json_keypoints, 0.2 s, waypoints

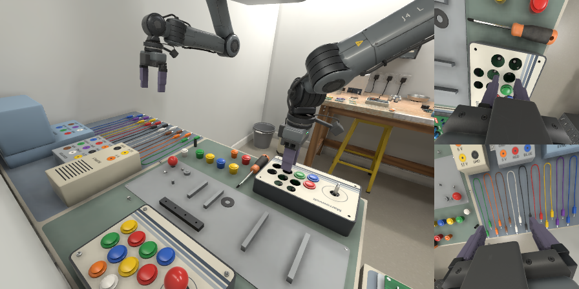R 275 -288 223, 17 0 -99, 0 -100 0, 94. L 227 261 82, 0 0 -100, -100 0 0, 33. Base. Camera 750 375 400, -71 -51 -48, -60 80 4
{"right": {"points": [254.8, -288.6, 341.0, 274.9, -231.4, 222.8, 275.2, -345.4, 222.7]}, "left": {"points": [226.6, 261.2, 202.4, 199.9, 261.2, 82.3, 253.4, 261.4, 82.4]}, "base": [0.0, 0.0, 0.000]}

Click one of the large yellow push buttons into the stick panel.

{"right": {"points": [254.8, -289.8, 340.9, 274.9, -232.7, 222.7, 275.2, -346.7, 222.6]}, "left": {"points": [236.5, 201.9, 200.4, 209.6, 201.9, 80.4, 263.0, 202.1, 80.3]}}
